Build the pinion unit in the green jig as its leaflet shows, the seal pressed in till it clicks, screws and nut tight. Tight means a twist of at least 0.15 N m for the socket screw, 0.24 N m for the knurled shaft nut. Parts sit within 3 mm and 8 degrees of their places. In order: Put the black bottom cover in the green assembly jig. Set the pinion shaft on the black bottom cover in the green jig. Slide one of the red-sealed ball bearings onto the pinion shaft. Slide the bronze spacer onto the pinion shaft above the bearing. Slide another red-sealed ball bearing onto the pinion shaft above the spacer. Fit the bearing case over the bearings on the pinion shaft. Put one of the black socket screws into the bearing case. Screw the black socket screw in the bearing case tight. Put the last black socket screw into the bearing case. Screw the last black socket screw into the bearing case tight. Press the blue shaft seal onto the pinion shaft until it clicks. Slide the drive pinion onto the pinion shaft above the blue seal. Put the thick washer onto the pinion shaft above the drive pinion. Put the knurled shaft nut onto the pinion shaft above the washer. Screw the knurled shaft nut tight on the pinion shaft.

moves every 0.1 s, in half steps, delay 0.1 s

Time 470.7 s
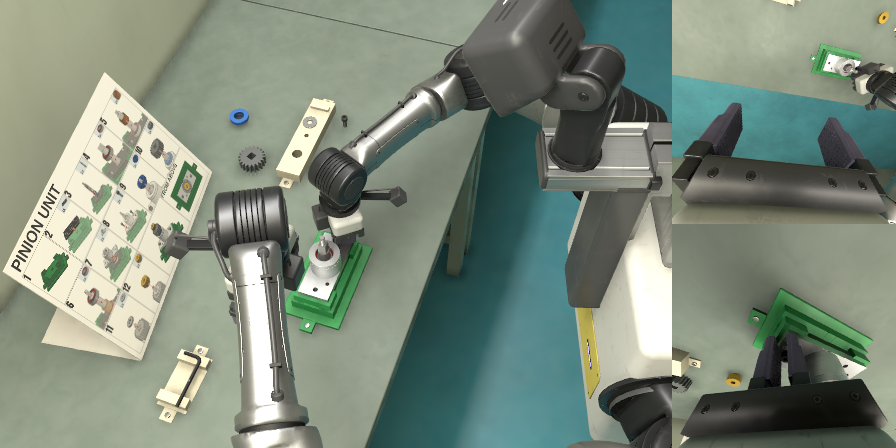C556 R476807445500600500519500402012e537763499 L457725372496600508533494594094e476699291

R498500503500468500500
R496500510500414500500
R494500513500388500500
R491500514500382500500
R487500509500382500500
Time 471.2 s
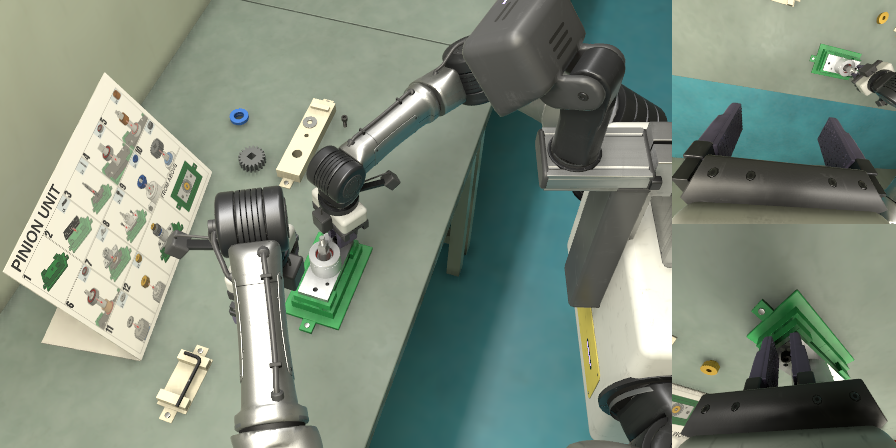C556 R475807447500600500576500435018e536758501 L457725372496600508533494594094e476699291

R487500506500382500500
R486500503500382500500
R486500500500382500500
R485500498500382500500
R487500494500388500482
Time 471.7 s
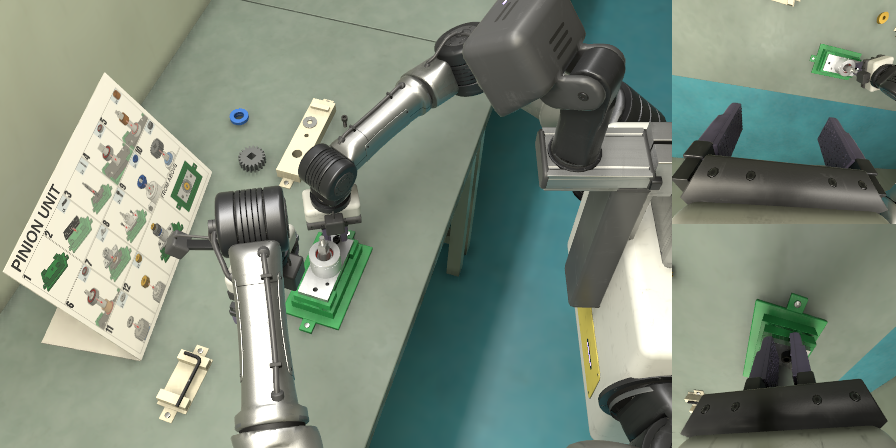C556 R471807447500600500594500534018e532754501 L457725372496600508533494594094e476699291

R492500495500422500500
hold
R503500502500530500500
R508500505500584500500
R514500504500612500500
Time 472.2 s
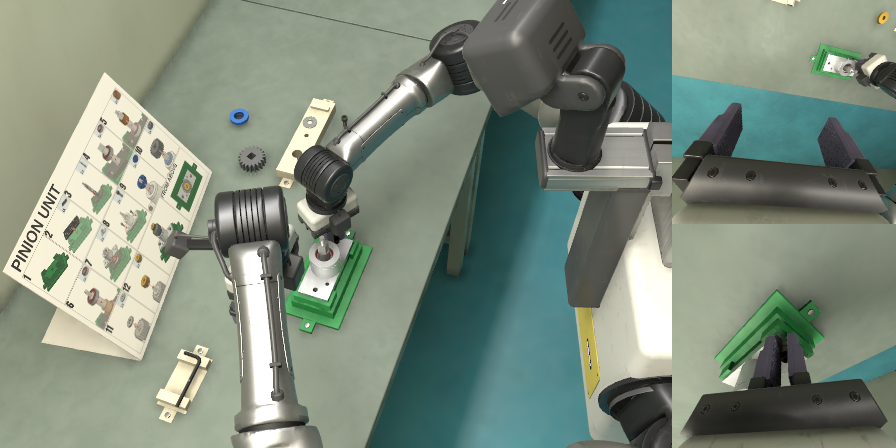C556 R471807447500600500591500541012e532754501 L457725372496600508533494594094e476699291

R515500502500620500500e517510503
R514500500500618500500
R514500497500618500500
R513500494500618500500
R513500491500618500500
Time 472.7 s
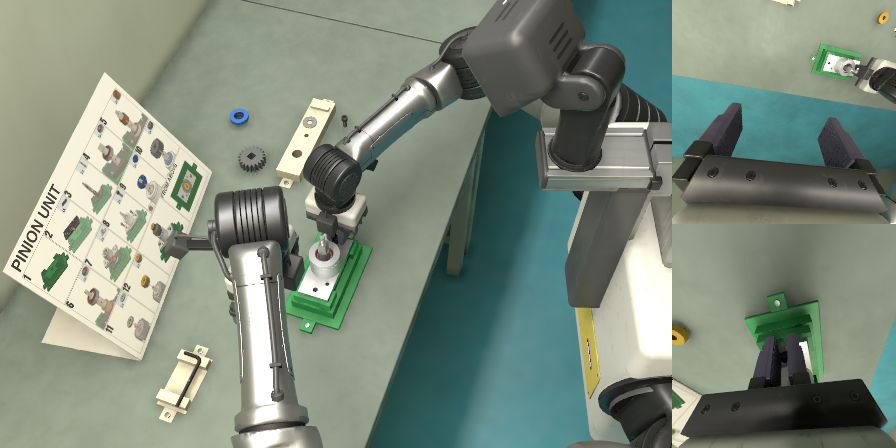C556 R475808447500600500580500441012e536758501 L457725372496600508533494594094e476699291

R509500489500618500500
R507500488500612500510
R504500490500578500506
hold
R498500503498468499500
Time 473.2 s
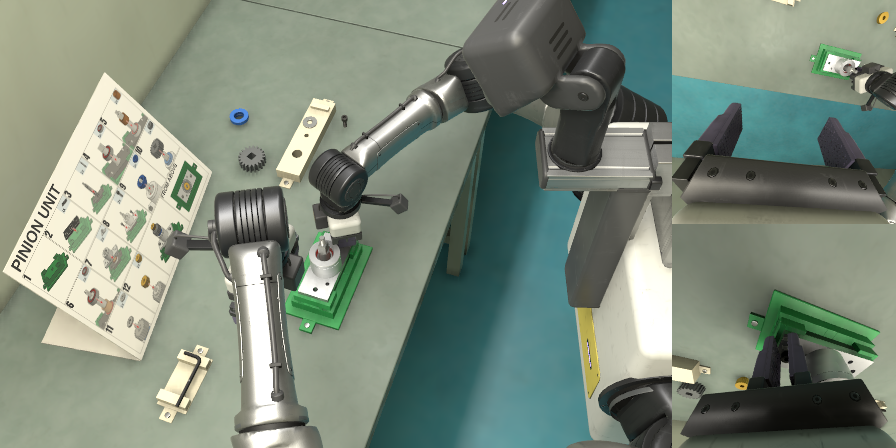C556 R476808445500600500516500401022e538763499 L457725372496600508533494594094e476699291

R496500510498414499500
R494498513500388500500
R490498512500384500500
R487500509500382500500
R487500506500382500500
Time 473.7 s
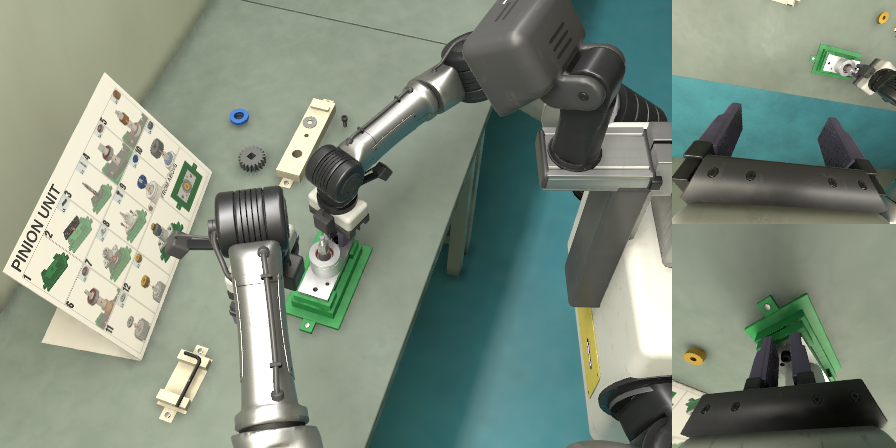C556 R474807447500600500588500452018e535757501 L457725372496600508533494594094e476699291

R486500503500382500500
R486500500500382500500
R485500498500382500500
R489500495500388500482
R493500496499420502500
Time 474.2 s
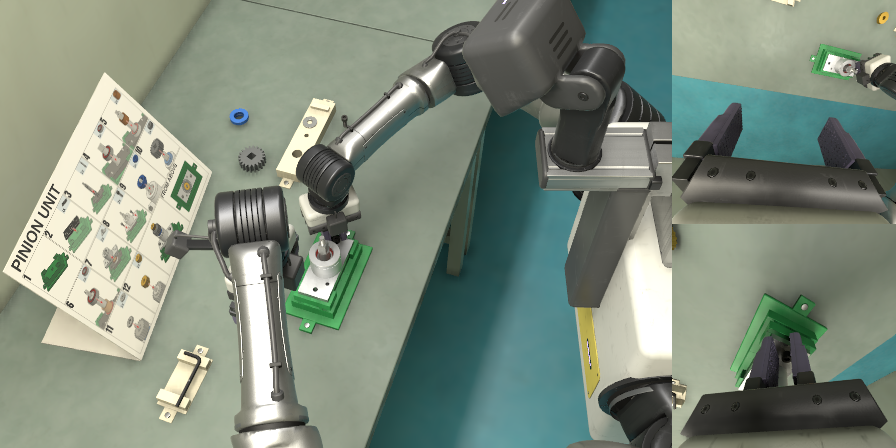C556 R471807447500600500585500552018e531753501 L457725372496600508533494594094e476699291

R497500498499458502500
R498500499500486500500
hold
R500500500500500500500
hold
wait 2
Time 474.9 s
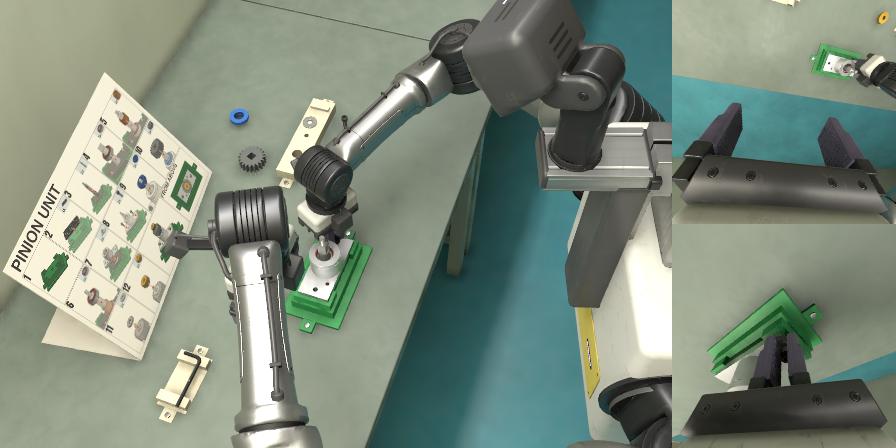C556 R470807447500600500574500567012e531753501 L457725372496600508533494594094e476699291

R503500502500546500500
R508500505500594500500e511504505
R514500504500616500500
R513500501500618500500
R514500500500618500500
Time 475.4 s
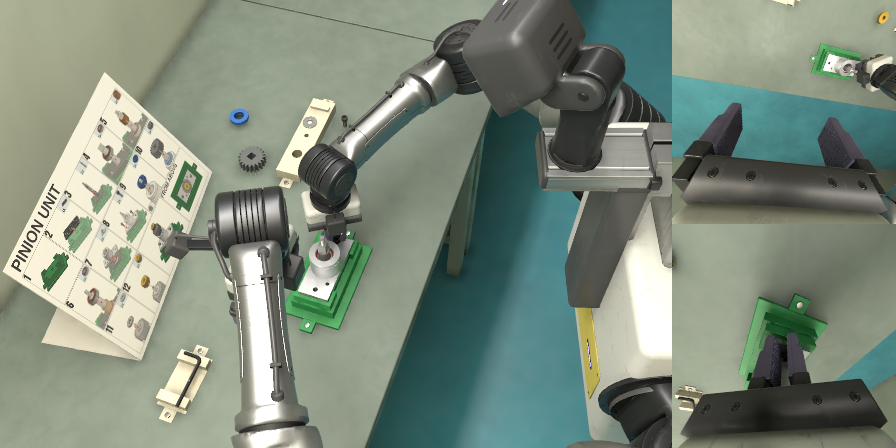C556 R473808448500600500600500500012e534754502 L457725372496600508533494594094e476699291

R514500497500618500500
R511500493500618500500
R511500490500618500500
R507500488498616499500
R506500487498610499510
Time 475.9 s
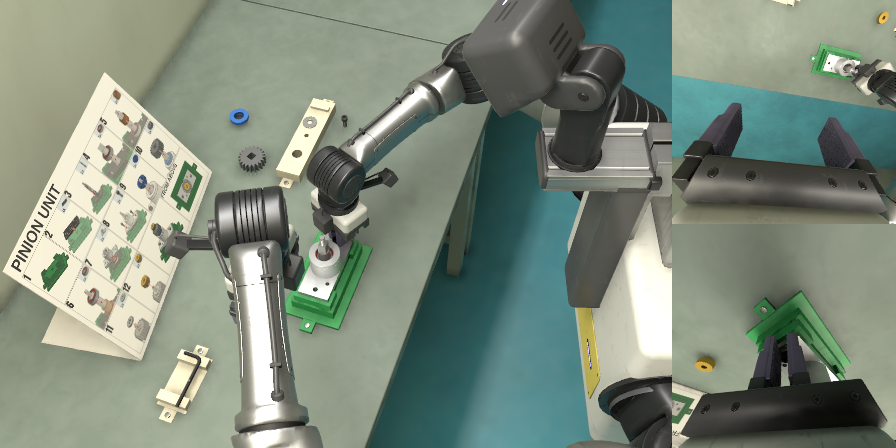C556 R476808446500600500549500413012e537760500 L457725372496600508533494594094e476699291

R504500490500580500506
hold
R498500503500468500500
R496500510498414499500
R494500513500386500500
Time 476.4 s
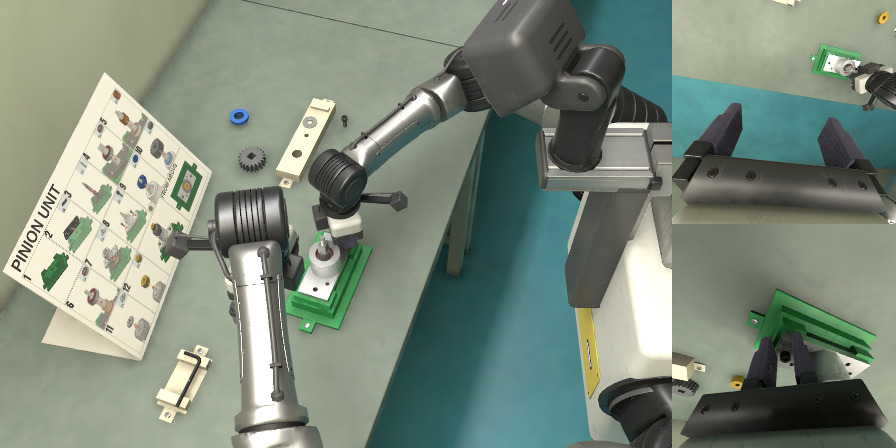C556 R476808445500600500543500410019e537761500 L457725372496600508533494594094e476699291

R493500512500382500500
R487500509500382500500
R486500508500382500500
R485498505500382500500
R486500500500382500500
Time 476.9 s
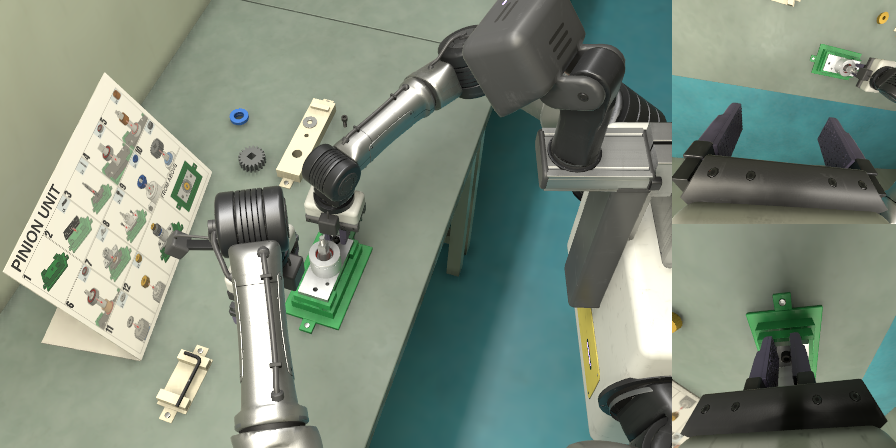C556 R473808448500600500600500493018e534755502 L457725372496600508533494594094e476699291

R486500496500382500500
R487500494500388500482
R492498495500422500500
R497500498
R505502503500532500500
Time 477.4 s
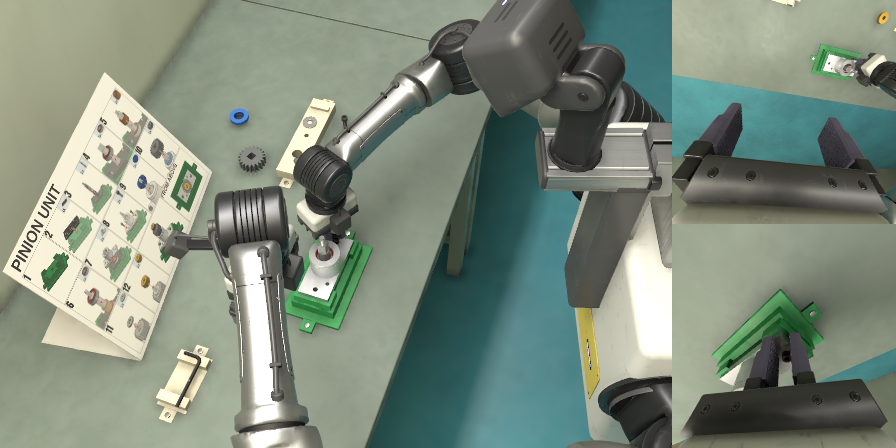C556 R470807447500600500577500564018e530753501 L457725372496600508533494594094e476699291

R510502506500584500500
R514500504500612500500e516508505
R515500502500618500500
R515500498500618500500
R515500495500618500500
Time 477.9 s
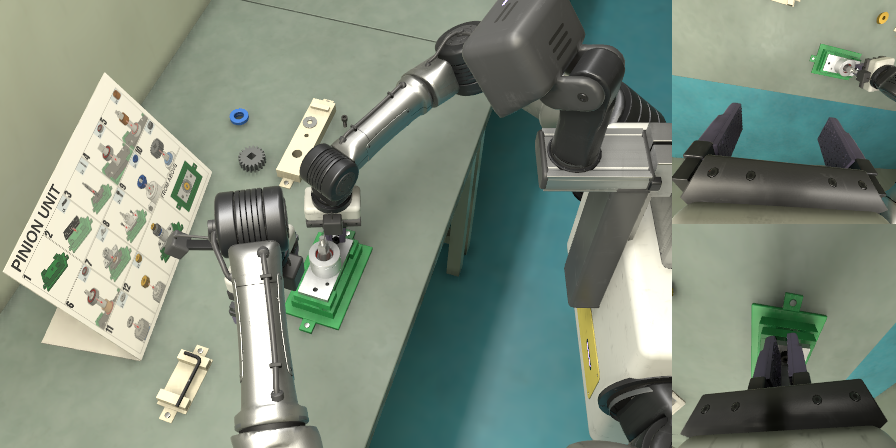C556 R473808448500600500598500479012e534755502 L457725372496600508533494594094e476699291

R513500494500618500500
R511500490500618500500
R509500489498618499500
R506500487498610499510
R504500490500578500506
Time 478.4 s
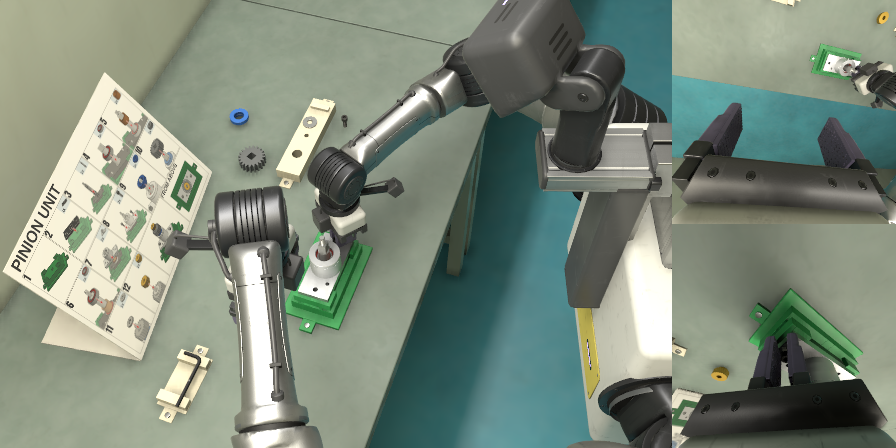C556 R476808445500600500531500405012e537762500 L457725372496600508533494594094e476699291

hold
R498500503498468499500
R496500510498414499500
R493500515500388500500
R491500511500382500500
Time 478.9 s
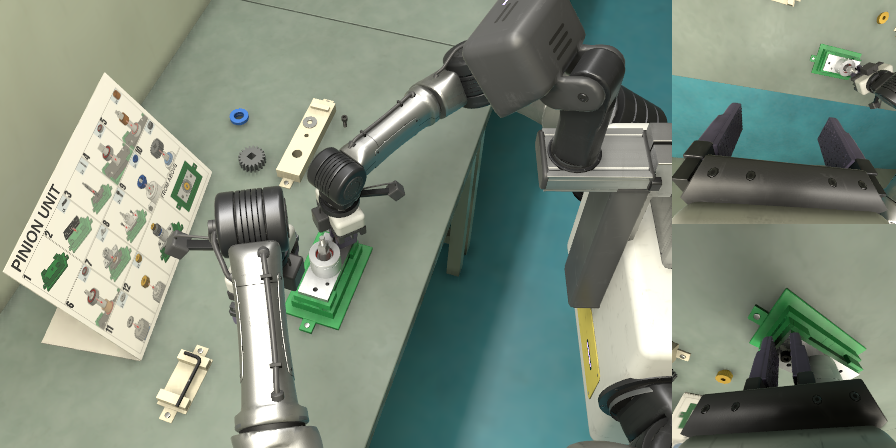C556 R475808446500600500561500421018e537759501 L457725372496600508533494594094e476699291

R489500507500382500500
R487500506500382500500
R485500505500382500500
R485498502500382500500
R485500498500382500500
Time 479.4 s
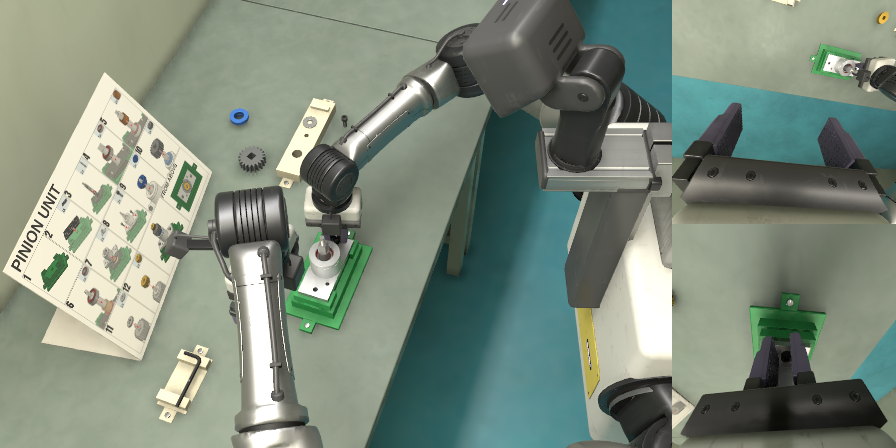C556 R472808448500600500599500514018e533754502 L457725372496600508533494594094e476699291

R489500495500388500482
R493500496500422500500
R497498498499466502500
R504500500500530500500
R511500505500584500500e511502505
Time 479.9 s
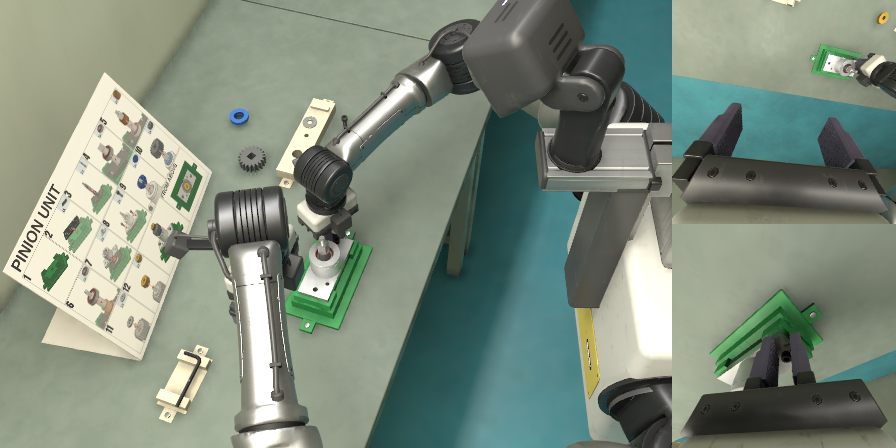C556 R470807447500600500582500557013e531753501 L457725372496600508533494594094e476699291

R514502504500612500500
R515502502500620500500
R514502500500620500500
R515502495500618500500
R511502493500616500500
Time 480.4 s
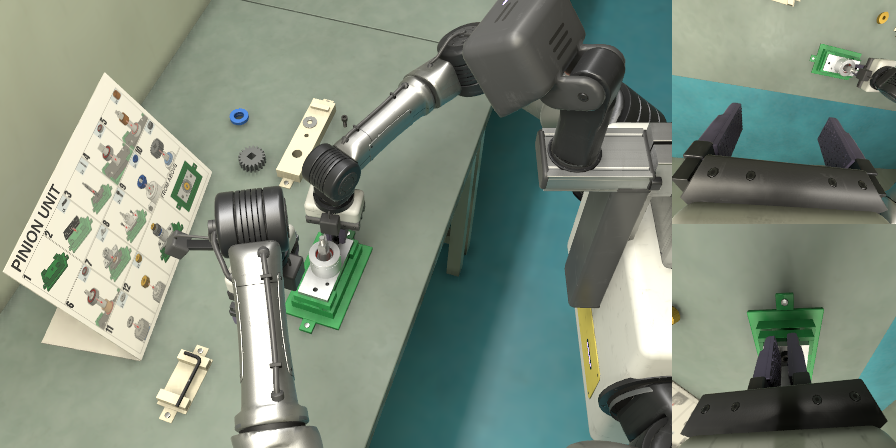C556 R474808447500600500591500459012e535756502 L457725372496600508533494594094e476699291

R511502490500618500500
R509502489498618499500
R506502487498612499510
R504500490500578500506
R500500496500534500500
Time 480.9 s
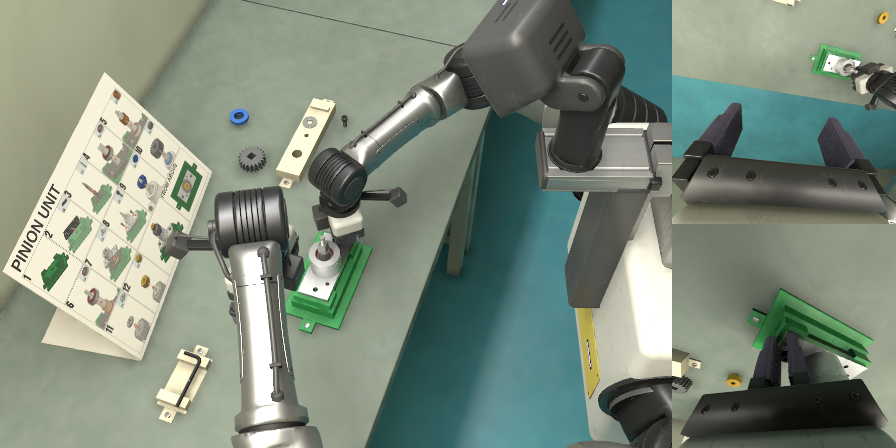C556 R476808445499600500520500402014e537762499 L457725372496600508533494594094e476699291

R498500503500468500500
R496502510499414497500
R494500513500388500500
R491500511500382500500
R489500510500382500500
